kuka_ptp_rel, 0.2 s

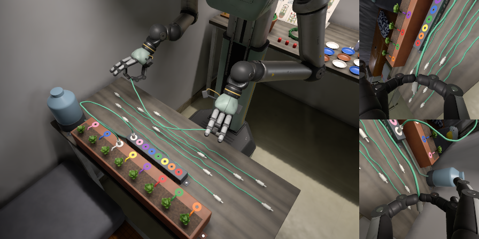R joints -20 13 -19 131 36 -57 10, 487 -231 161, 76 -9 -64, 57 -39 73, 0, tips 0 -10 128, 23 78 145, 0 7 132, -23 77 146. L joints -11 24 -23 130 25 -72 30, 495 217 162, 67 4 -74, -68 -37 -64, 1, tips 0 5 128, 23 -103 128, 0 -14 130, -23 -103 128. Torso joints 810. Base. Camera 971 460 855, -49 -41 -76, -64 77 0

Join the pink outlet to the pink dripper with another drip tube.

R: PTP_REL {A1 -0.51, A2 -1.94, A3 -1.02, A4 1.27, A5 4.38, A6 4.97, A7 -1.03}
L: PTP_REL {A1 2.79, A2 2.87, A3 -7.49, A4 0.37, A5 12.32, A6 4.89, A7 1.07}
L: GRIP(0.0)
